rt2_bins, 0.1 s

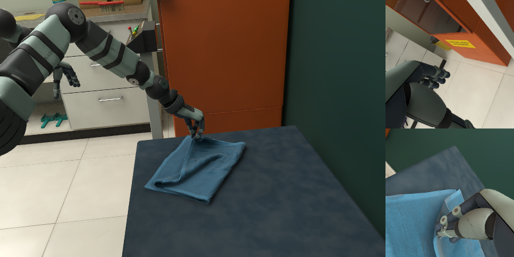R 551 -435 64, 1 0 -100, 42 -91 1, 0, tips 11 35 106, 19 36 103, 1 43 107, -10 38 102. L 465 -58 227, 0 0 -100, -100 0 0, 81, tips 13 10 103, 18 -89 104, 3 -89 105, -11 -90 102. Camera -308 -758 581, 82 31 -48, 32 -94 -7

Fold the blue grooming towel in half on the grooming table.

0 135 131 121 128 128 128 255 128 128 128 128 128 128 128 128 128 128 128 128 128 128 128 128 128 128 0 128 128 128 128 128 128 128 128 128 128 128 128
